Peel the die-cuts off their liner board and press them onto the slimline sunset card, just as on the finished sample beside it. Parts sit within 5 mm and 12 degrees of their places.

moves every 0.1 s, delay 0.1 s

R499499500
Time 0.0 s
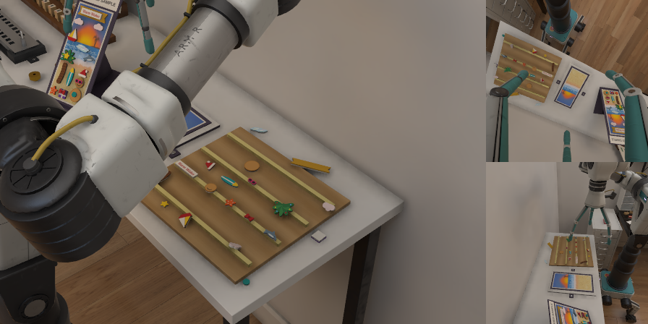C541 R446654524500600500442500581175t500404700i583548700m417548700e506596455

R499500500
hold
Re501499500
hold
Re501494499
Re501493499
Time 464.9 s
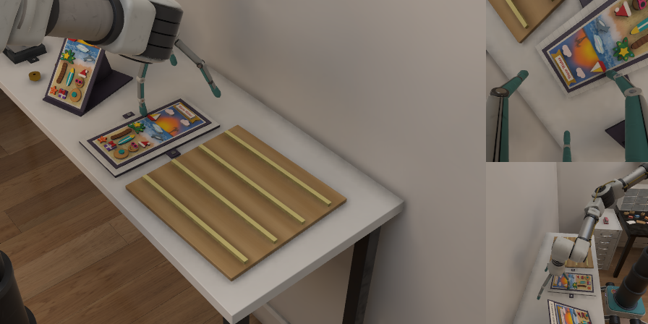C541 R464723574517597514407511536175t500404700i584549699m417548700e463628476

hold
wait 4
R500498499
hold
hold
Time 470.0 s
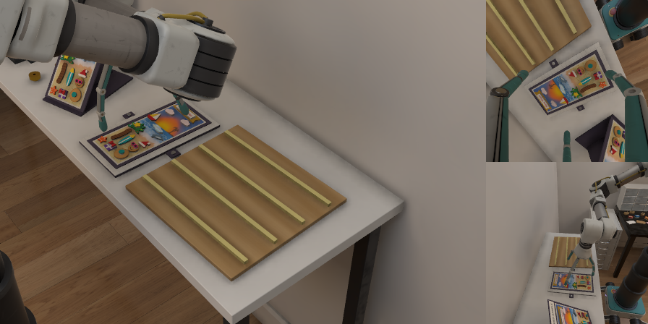C541 R448713543514598511407509536175t500404700i583548700m417548700e480631456

R497517507
R498514503502500498500
R498513501
R498511501
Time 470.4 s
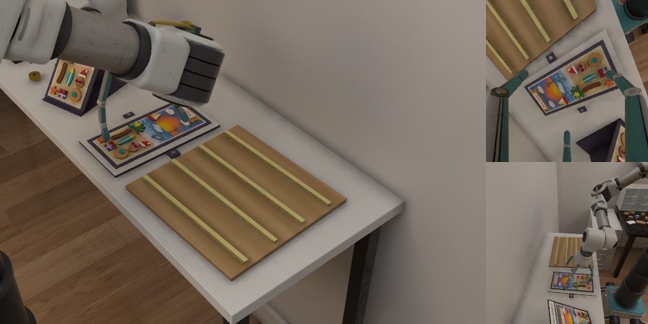C541 R447719546517598514407511536175t500404700i583548700m417548700e477634456

R499508500
R499505500
R499503500
hold
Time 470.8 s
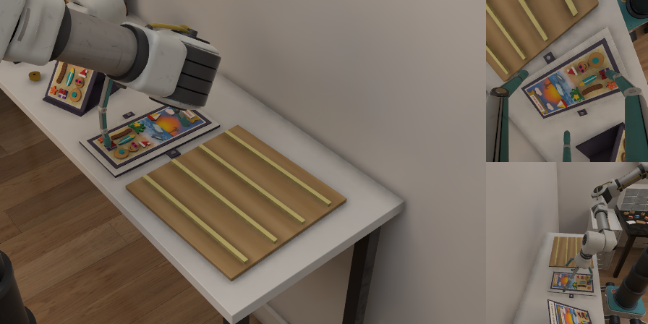C541 R447722546518597514407511536175t500404700i583548700m417548700e477635456

R498501500
hold
R498501500
Ri501501500
R499501501
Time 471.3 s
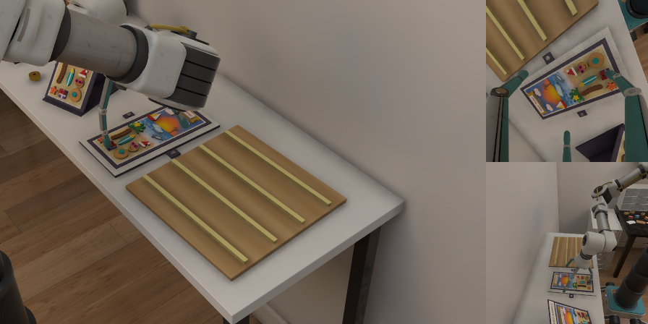C541 R447722546517597514407511536175t500404700i583547700m417548700e476635456

hold
R499502500
hold
R499503500
Ri501502500
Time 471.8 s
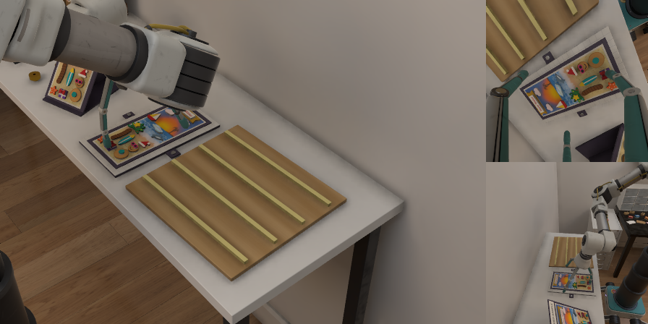C541 R447722546517598514407511536175t500404700i583547700m417548700e476635456

hold
R499504500i501502499
R498504499
R498505499
